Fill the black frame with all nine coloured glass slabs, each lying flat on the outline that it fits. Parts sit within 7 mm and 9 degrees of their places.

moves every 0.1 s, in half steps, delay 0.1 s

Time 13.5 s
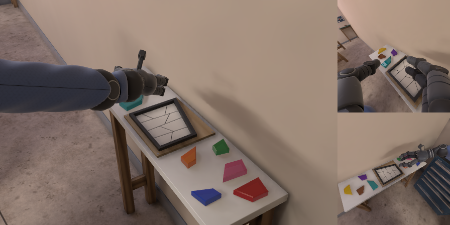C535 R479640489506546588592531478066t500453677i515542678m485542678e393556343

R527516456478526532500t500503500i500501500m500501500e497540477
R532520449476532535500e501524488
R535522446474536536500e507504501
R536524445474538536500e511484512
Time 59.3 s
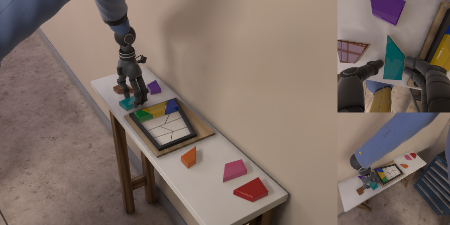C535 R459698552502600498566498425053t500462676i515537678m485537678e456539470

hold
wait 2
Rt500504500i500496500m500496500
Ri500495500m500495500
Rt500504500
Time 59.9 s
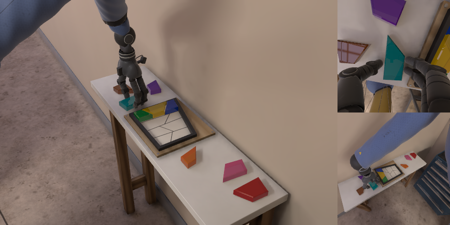C535 R459698552502600499566498425054t500461676i515538678m485537678e456539470

R497496499t500504500i500501500m500501500
Rt500505499i500497499m500497499
Rt500515496i500488497m500488497
Rt500524492i500479495m500479495
Rt500526491i500478494m500478494
Rt500527491i500478494m500478494
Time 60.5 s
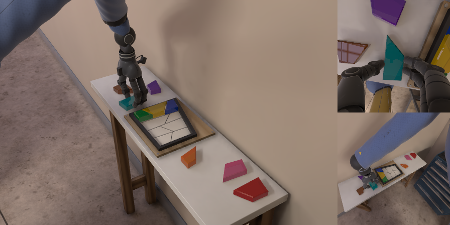C535 R459698552502600499566498425044t500466676i515533678m485533678e456539469

R497494499
hold
R497492499t500526491i500479494m500479494
R497486499
R496470497
R498452496503500501500
R507432483506502503500
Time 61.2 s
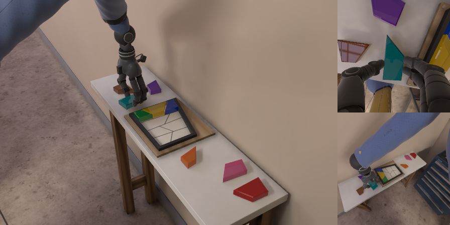C535 R459695552502600498566498425044t500466676i515533678m485533678e455538468

R518424466508506507500t500525492i500480495m500480495e489484411
R535442443511508508500e476472411
R548470425511508508500e471472416
R554486415511510508500e487498403
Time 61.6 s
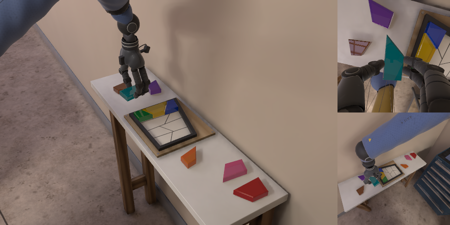C535 R465682543497600506563506423044t500466676i515533678m485533678e450531445

R555496412511512508500t500524492i500481495m500481495e502524393
R555506412511512508500e504534396
R552514414511510508500e503536408
R540514431509508509500e502532431
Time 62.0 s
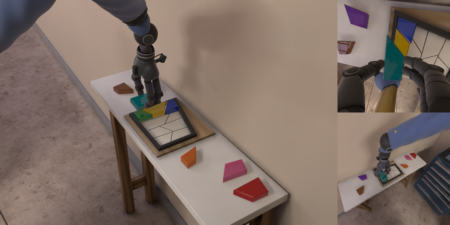C535 R476682527492599514556516419045t500466676i515533678m485533678e449535427

R528512451506506508500
R516510471504504503500
R508504485
R501498493
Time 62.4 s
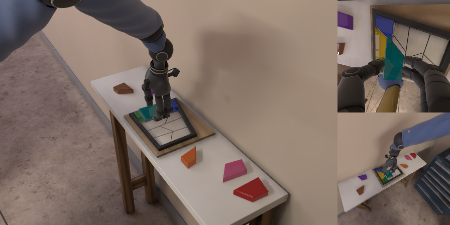C535 R483686516487597521551525418045t500466676i515533678m485533678e449540415

R498494496500500500500
hold
hold
R497506499
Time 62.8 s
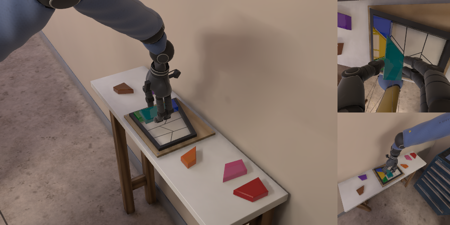C535 R484686515487597521551525418045t500466676i515533678m485533678e449540414

R497516499503502501500
R499520498
R499520498
R497516499
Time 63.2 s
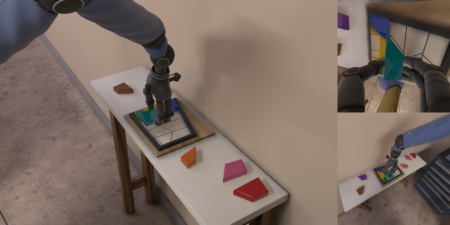C535 R484690515487597522550526418045t500466676i515533678m485533678e451542413

R497510499
R497502499
R497500499t500518495i500486497m500486497
Rt500506499i500495499m500495499
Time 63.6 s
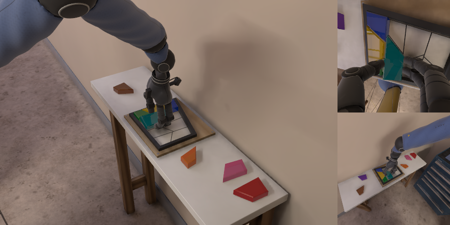C535 R484694515487597522550526418045t500466676i515533678m485533678e453544414

Rt500499500i500501500m500501500
Rt500498500i500502500m500502500
Rt500498500i500503500m500503500
hold
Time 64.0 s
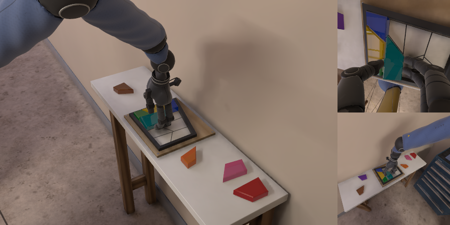C535 R484694515487597522550526418049t500464676i515535678m485535678e453544414

Rt500498500
hold
hold
R495496503503500501500t500499500
R492496506504500503500
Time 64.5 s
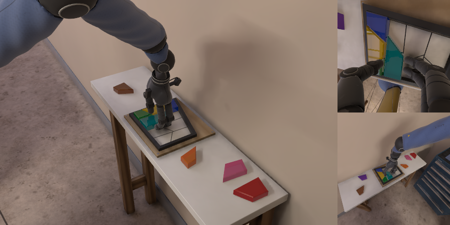C535 R484694515487597522550526418053t500462676i515537678m485537678e453545414

R493496504504500503500
R495496503504500503500
R495496503
hold
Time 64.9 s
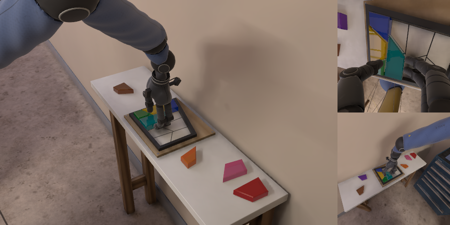C535 R483693516485596525550529418054t500461676i515538678m485538678e453546413

hold
hold
hold
R497476499499500498500
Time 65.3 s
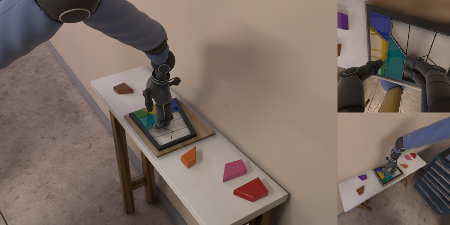C535 R483693517485596525550529418054t500461676i515538678m485538678e453546412

R499454494497500495500i500501500
R504436478495498487500
R512432459492498481500
R523448433490496476500
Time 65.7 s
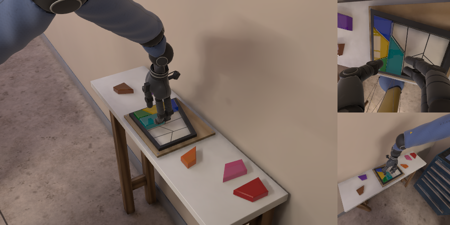C535 R484684513491597522552524418054t500461676i515538678m485538678e444536411

R534472414488496473500
R537490403485494472500e469484467
R539498402484494470500e479502457
R539504402484494470500e488518447
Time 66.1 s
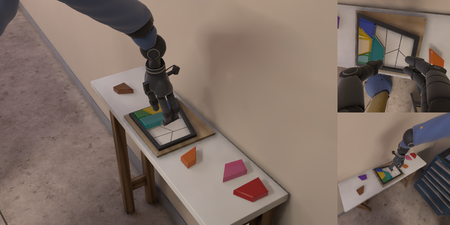C535 R492679495510599513558505419054t500461676i515538678m485537678e435529404

R539506402482494471500e487512459
R534512410485494476500
R531516418488494481500
R525516432491496487500
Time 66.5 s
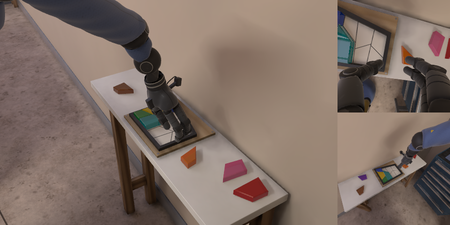C535 R502681474529596504561485422054t500461676i515538678m485537678e431530397

R518512452494498494500
R510508472
R504502486499500498500
hold
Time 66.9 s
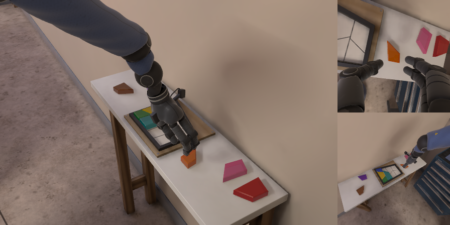C535 R506684465532595502562481424054t500461676i515538678m485537678e430530395

R497496499
hold
hold
R503504501499500512500
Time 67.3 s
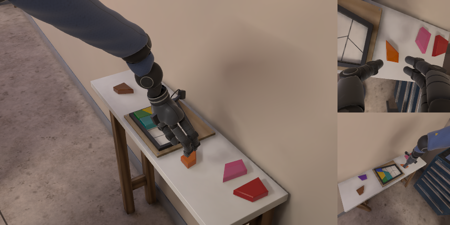C535 R506684465533594502562480424054t500461676i515538678m485537678e430530395

R511510503499500523500
R515516503496500527500
R515520503496500527500
R513524502496500527500
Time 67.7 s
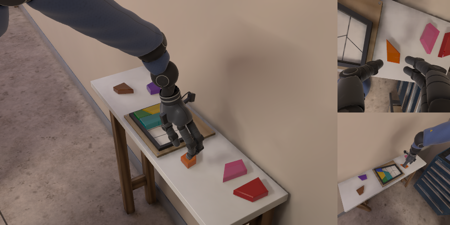C535 R509688465515599500564490424054t500461676i515538678m485537678e437534400

R511526503496500527500i500499500
R507532501t500504500i500497500m500497500
R502534499t500502500
R496524497500500500500t500507499i500494499m500494499
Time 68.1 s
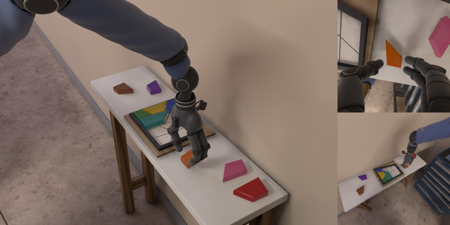C535 R510695466502600498565497424051t500463676i515537678m485536678e444539405

R496510497t500501500i500499500m500499500
Rt500499500
hold
hold
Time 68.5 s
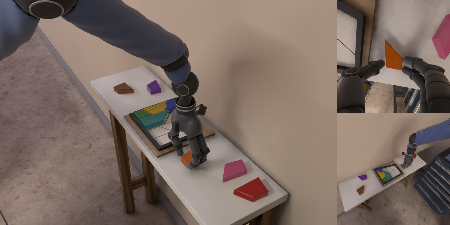C535 R510697466502600498565497424048t500464676i515535678m485534678e446541405

Rm500501500
Rt500503500i500496500m500496500
Rt500504500i500495500m500495500
Ri500495500m500495500
Rt500504501i500495500m500496500
Rt500504499i500497499m500497499
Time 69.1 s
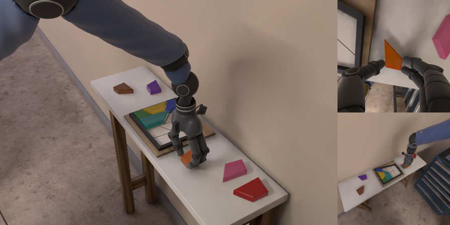C535 R510697466502600498565497424041t500467677i515531678m485530678e446541405

Rt500515496i500489497m500489497
Rt500524491i500481494m500481494
Rt500526490i500480493m500480493
Rt500526490i500478493m500479493
Rt500525491i500479494
hold
R497494499
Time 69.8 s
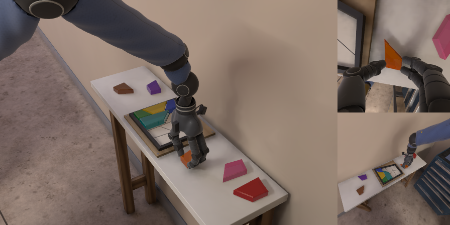C535 R510698466502600498565497424037t500469676i515530678m485529678e446541405

R497490499
R497480499500502500500
R497472499500508500500t500524491m500480494
R497460499503520501500
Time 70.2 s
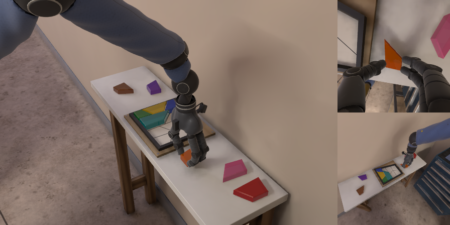C535 R510695466502600498563497423037t500469676i515530678m485529678e445539405

R497450504505534502500t500524492i500480494m500481494
R496446514506550503500
R495450525506564503500
R494462540505576504500i500481494
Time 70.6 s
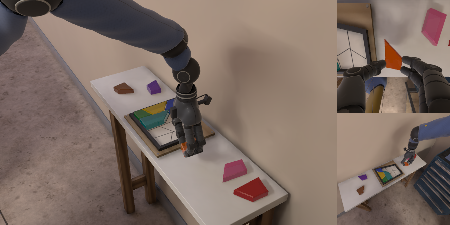C535 R510684469500600502532502405037t500469676i515530678m485529678e441539400

R494474548506582506500
R494486553504582507500
R491494557504582507500
R491498555505582509500
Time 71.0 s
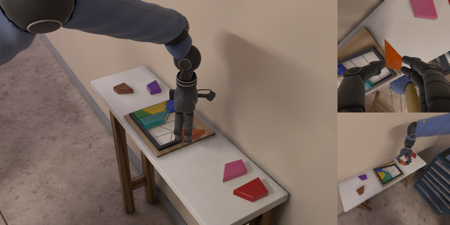C535 R509681480497600506470504405037t500469676i515530678m485529678e446547397

R491496555503582510500
R491496555501582511500
R491496557501582511500
R491498557501584511500
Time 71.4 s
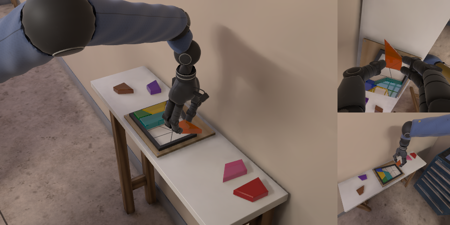C535 R507681491494599509425502434037t500469676i515530678m485529678e452555397

R492498554500582513500
R491496555501582515500
R491496555499582514500
R491498555499584514500
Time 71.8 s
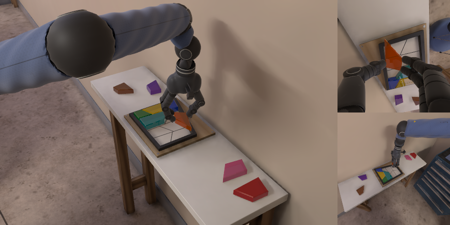C535 R506681504491599514401493491037t500469676i515530678m485529678e459567398

R491502557498582517500
R491506557499582519500
R491510552496580518500
R492510549496576518500e526540527
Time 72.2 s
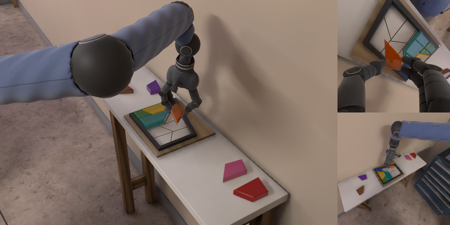C535 R504683516489598518416481550037t500469676i515530678m485529678e466580402

R493510547498570517500e517514527
R492508536499554514500e509500522
R493506526499538512500e508508516
R498502513500520504500
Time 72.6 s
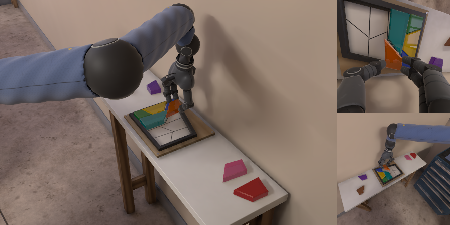C535 R503686526486596522453474584037t500469676i515530678m485529678e470585408

R498500505501508502500
hold
hold
hold
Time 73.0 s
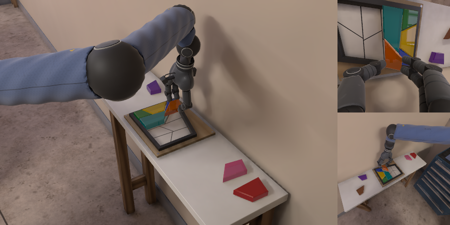C535 R503687527486596523456473586037t500469676i515530678m485529678e470586408

R496506497503498501500
R498516496
R498518496503498501500
R499516498
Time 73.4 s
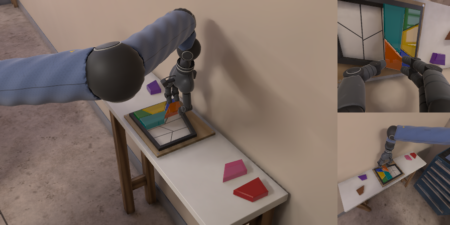C535 R503689527485596524455472585037t500469676i515530678m485529678e470586407

R497514499
R497510499
R497504499
R497502499t500517495i500486496m500486497
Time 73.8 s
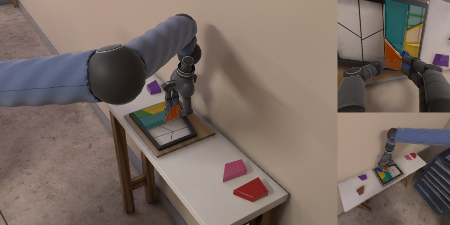C535 R503693527485596524455471585037t500469676i515530678m485529678e471588407

Rt500506499i500495499m500495499
Rt500499500i500501500m500501500
Rt500498500i500502500m500502500
Rt500498500i500503500m500503500
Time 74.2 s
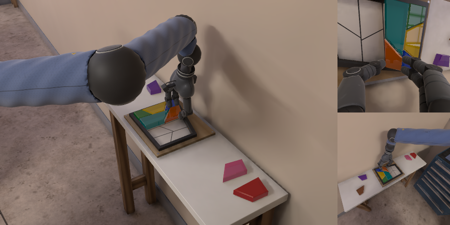C535 R503693527485596525455471585041t500467676i515531678m485531678e471588407

hold
Rt500498500
hold
R497496499t500498500
R496496502501500502500t500498500
R494496506504500503500t500498500
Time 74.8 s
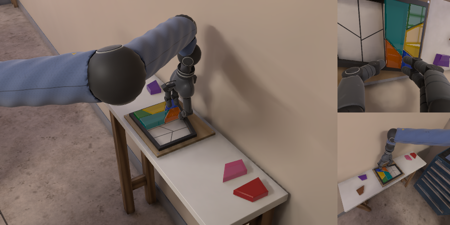C535 R503693527484596525455471585045t500466676i515533678m485533678e471588408

R493496504505500502500
R495494503
hold
Rt500501500i500501500m500501500
